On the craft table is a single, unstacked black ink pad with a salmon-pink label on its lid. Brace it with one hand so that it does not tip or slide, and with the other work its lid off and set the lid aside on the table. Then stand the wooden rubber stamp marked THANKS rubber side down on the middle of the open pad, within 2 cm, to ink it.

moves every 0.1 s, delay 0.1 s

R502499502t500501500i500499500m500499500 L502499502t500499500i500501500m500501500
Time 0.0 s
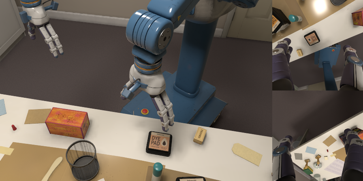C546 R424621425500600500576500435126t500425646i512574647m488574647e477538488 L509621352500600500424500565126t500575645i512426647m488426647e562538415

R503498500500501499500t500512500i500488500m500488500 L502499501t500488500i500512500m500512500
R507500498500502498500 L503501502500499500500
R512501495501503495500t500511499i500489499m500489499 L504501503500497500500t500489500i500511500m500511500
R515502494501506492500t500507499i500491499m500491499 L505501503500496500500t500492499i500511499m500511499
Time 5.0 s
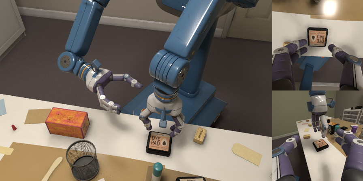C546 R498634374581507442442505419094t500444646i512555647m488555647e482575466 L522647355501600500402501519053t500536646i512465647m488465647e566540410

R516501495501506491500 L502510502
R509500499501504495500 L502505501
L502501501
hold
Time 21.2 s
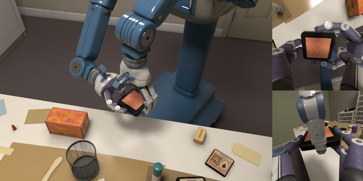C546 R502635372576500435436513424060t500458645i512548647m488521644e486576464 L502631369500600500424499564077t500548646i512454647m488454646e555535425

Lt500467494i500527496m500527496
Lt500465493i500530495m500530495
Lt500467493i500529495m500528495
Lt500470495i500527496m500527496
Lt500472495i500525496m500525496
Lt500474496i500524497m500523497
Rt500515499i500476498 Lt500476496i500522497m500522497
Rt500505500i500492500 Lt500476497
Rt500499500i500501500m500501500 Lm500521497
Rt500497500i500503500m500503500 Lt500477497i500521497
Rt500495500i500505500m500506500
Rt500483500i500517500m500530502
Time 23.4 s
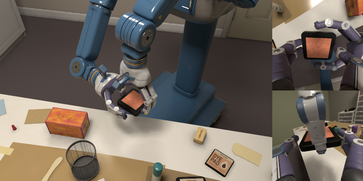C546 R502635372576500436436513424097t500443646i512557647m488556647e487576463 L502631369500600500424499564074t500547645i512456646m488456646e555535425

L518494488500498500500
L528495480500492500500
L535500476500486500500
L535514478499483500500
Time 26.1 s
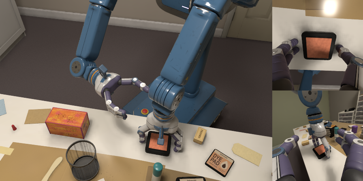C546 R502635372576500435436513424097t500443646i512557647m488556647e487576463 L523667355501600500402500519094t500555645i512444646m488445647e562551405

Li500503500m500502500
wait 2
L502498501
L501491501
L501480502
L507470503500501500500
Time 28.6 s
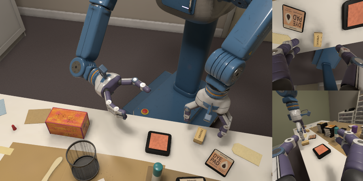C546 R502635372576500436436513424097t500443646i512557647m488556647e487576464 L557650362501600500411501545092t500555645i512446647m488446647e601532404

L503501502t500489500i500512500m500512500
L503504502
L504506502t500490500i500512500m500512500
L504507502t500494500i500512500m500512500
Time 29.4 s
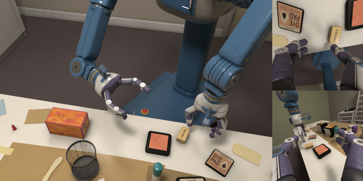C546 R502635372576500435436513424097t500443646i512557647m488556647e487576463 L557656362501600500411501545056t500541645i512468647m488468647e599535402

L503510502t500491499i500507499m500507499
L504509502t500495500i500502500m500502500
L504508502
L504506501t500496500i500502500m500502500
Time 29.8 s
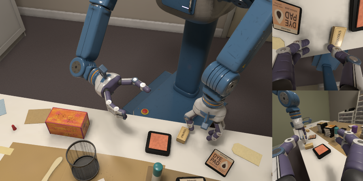C546 R502635372576500435436513424097t500443646i512557647m488556647e487576463 L557661362501600500411501545044t500533645i512472646m488472646e597537400

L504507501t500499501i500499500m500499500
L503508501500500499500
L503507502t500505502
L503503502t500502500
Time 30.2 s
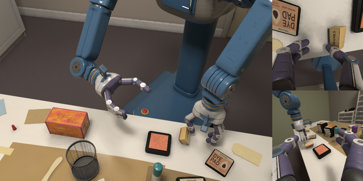C546 R502635371576500435436513424097t500443646i512557647m488556647e487576463 L557664362501600500411501545041t500530645i512471646m488471647e596539399

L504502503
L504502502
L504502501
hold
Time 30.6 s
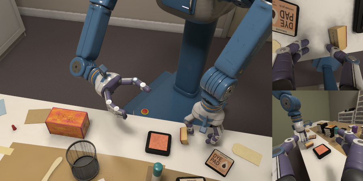C546 R502634372576500435436513424097t500443646i512557647m488556647e487576463 L557665362501600500411501545043t500531645i512471646m488470647e595540399

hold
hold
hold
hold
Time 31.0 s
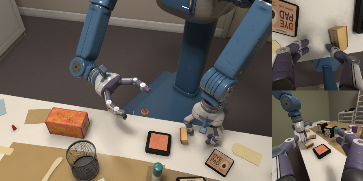C546 R502634372576500436436513424097t500443646i512557647m488556647e487576463 L557665362501600500411501545043t500531645i512471646m488470647e595540398

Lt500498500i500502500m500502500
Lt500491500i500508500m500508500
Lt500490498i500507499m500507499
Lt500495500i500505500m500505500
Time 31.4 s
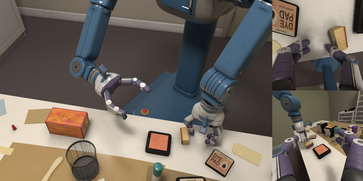C546 R502635372576500436436513424097t500443646i512557647m488556647e487576463 L557665362501600500411501545035t500526645i512474647m488474647e595540398

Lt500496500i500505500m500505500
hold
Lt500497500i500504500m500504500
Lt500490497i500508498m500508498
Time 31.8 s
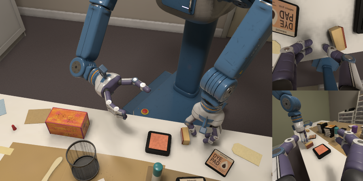C546 R502635372576500436436513424097t500443646i512557647m488556647e487576463 L557665362501600500411501545024t500521645i512480646m488480646e595540398

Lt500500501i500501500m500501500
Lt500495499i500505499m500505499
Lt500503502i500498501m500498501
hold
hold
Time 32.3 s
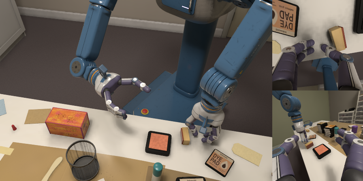C546 R502635372576500436436513424097t500443646i512557647m488556647e487576463 L557665362501600500411501545016t500517645i512484646m488484646e595540398

R500498507 L504494502501502502500t500509500i500491500m500491500
R497498511 L504489502502505504500t500521500i500479500m500480500
R494498516 L505484502503509507500t500523500i500477500m500477500
R491498519 L506482502503512509500i500482500
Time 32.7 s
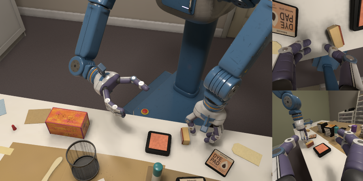C546 R501635374576500435436513424097t500443646i512557647m488556647e486575464 L557663362497600502413496550042t500530646i512471647m488471647e598540398

R488498523 L506484501503514511500
R487499526 L506488502503514511500
R486499526 L505491502501514512500
R485499526 L503492502500513512500
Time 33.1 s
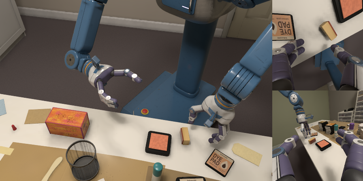C546 R495635384576500435436513424097t500443646i512557647m488556647e481571467 L557657362481598509428480566067t500542646i512458646m488459646e613540398

R485498527 L502494502499513513500
R485498528 L502495502498513513500
R485499528 L501497503497513513500
R485499526 L500498503496512513500
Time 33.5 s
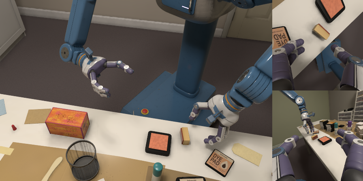C546 R487635395576500435436513424097t500443646i512557647m488556647e475567472 L556655362464592512447469579067t500543646i512458646m488458646e624545398

R487499523 L500498503495512513500
R489499520 L500498504494511513500
R492499516 L501498504492510513500
R494499513 L501498504491510514500
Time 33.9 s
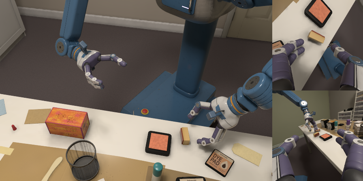C546 R482635404576500435436513424097t500443646i512557647m488556647e468565477 L552655362448585513469468589067t500543646i512458646m488458646e631551397

L501498505490510513500
L501498505490509513500
L502498505489509512500
L503498505488508512500
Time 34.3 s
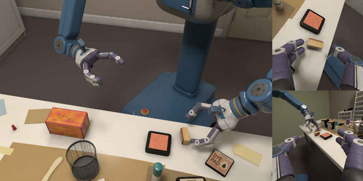C546 R480635406577500436436513424097t500443646i512557647m488556647e466565479 L549656362434574509488477597067t500543646i512458646m488458646e638557397

L504497505487507512500
L505497506486506511500
L507497506489504508500
R501499502 L508497505493503505500
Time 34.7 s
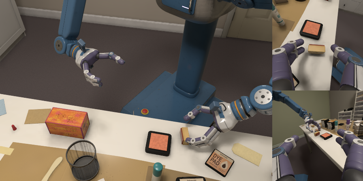C546 R480635406577500436436513424097t500443646i512557647m488556647e466565479 L547657362423563503500495600067t500543646i512458646m488458646e643564397

L508495505496501502500
hold
hold
hold
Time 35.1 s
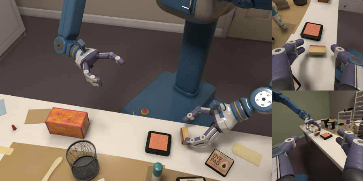C546 R480635406577500436436513424097t500443646i512557647m488556647e466565479 L546657361421561501501500600067t500543646i512458646m488458646e645566397

hold
hold
L510492506500501500500
L510492507
hold
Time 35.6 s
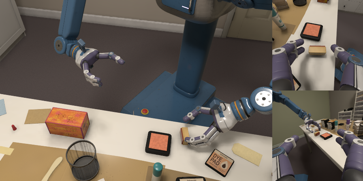C546 R480635406577500436436513424097t500443646i512557647m488556647e466565479 L546657362420561501502500600067t500543646i512458646m488458646e645566398

hold
L509501505501499499500
L509509504
L508511503500498499500
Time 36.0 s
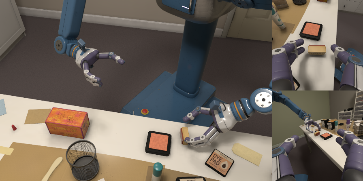C546 R480635406577500436436513424097t500443646i512557647m488556647e466565479 L546659362421561501501500600067t500543646i512458646m488458646e644566397

L506509502499498498500
L506506503
L506504503500499499500
L506501502
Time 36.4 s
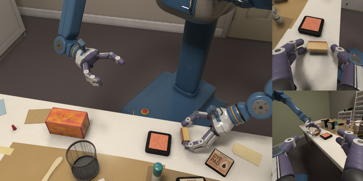C546 R480635406577500436436513424097t500443646i512557647m488556647e466565479 L546664362422562499499500600067t500543646i512458646m488458646e638565394

hold
hold
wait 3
L506498502
hold
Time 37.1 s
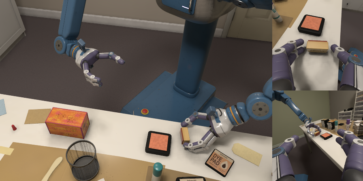C546 R480635406577500436436513424097t500443646i512557647m488556647e466565479 L546665362422562499499500600067t500543646i512458646m488458646e637565394

L506497501
R501499501
hold
L506497502t500494500i500506500m500506500
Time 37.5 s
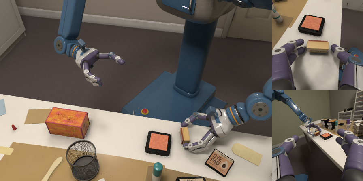C546 R480635406577500436436513424097t500443646i512557647m488556647e466565479 L546665362422562499499501600067t500543646i512458646m488459646e636564393

Lt500488500i500512500m500512500
Li500512500
Lt500492499i500506500m500508500
Lt500481495i500514497m500515497
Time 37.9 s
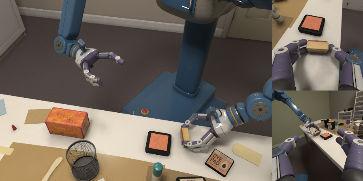C546 R480635406577500436436513424097t500443646i512557647m488556647e466565479 L546665361422562498499501600050t500534646i512467647m488466646e636564393

Lt500470489i500523494m500524494
Lt500469488i500526493m500526493
Lt500469488i500527492m500527493
Lt500472490i500526493m500526494
Lt500473490i500525493m500525493
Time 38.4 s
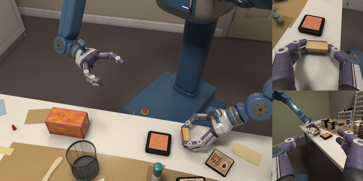C546 R480635406577500436436513424097t500443646i512557647m488556647e466565479 L546665361422562498499501600046t500531645i512467646m488467646e636564393

Lt500474491i500524494m500524494
Lt500475492i500523494m500523495
L506495503m500522495
L505493503t500476492i500522494
L505490502501500499500
L505488502500501497500
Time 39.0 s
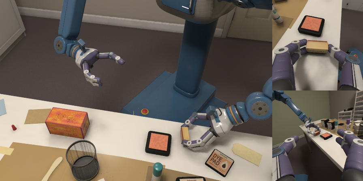C546 R480635406577500436436513424097t500443646i512557647m488556647e466565479 L546664362422562499499500600046t500531645i512467646m488467646e637564394

L505485502500501494500
L504483503500501491500
L502483503499502486500
L500482503499503483500
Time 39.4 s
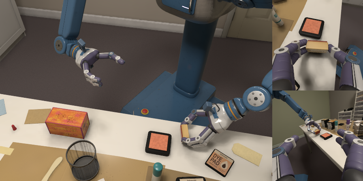C546 R480635406577500436436513424097t500443646i512557647m488556647e466565479 L545660361428569499500501600046t500531645i512467646m488467646e636560395

L497482502499502481500
L494484500498502481500
L491487499497502481500t500477493i500521495m500521495
L488490499497501481500
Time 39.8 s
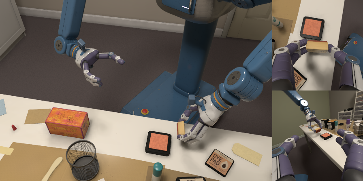C546 R480635406577500436436513424097t500443646i512557647m488556647e466565479 L540655361449586499505504600046t500531645i512467646m488467646e619544397

L485493498498501481500
L483496498498502482500
L483496498497502482500
L483497498497502482500
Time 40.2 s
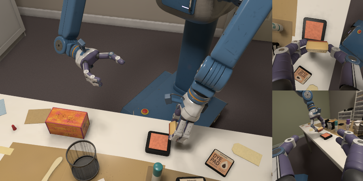C546 R480635406577500436436513424097t500443646i512557647m488556647e466565479 L533653359475597497509505599046t500531645i512468646m488467646e591535403

L483498498498502482500
L483499498498503482500m500520495
L485501498497503482500t500477493
L486502498497502482500
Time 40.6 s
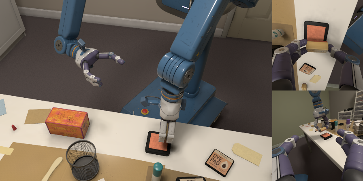C546 R480635406577500436436513424097t500443646i512557647m488556647e466565479 L526653358503600494515506599047t500531645i512468646m488467646e568538411

L488504499498502482500
L490507500498502482500
L493508501497502482500
L496508501497503482500
